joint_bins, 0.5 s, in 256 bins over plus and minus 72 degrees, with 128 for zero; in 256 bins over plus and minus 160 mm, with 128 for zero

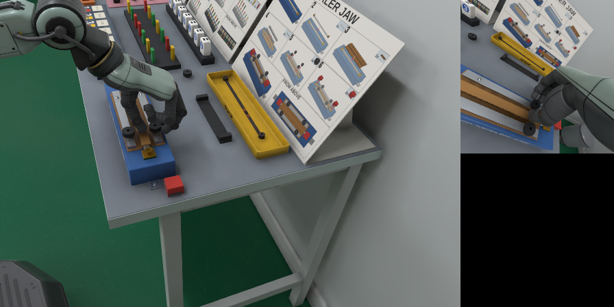R joints 14 1 97 -1 -61 1, 580 -111 876, 0 -1 -100, 96 -27 0, 26, tips 19 33 149, 31 78 150, 8 79 150, -13 48 79. Torso joints 789. Base. Camera 375 -690 1361, 42 60 -68, 86 -51 7

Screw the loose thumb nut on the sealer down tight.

142 136 119 169 115 55 57 128 128 128 128 128 128 128 128 128 128 128 128 128 128 128 128
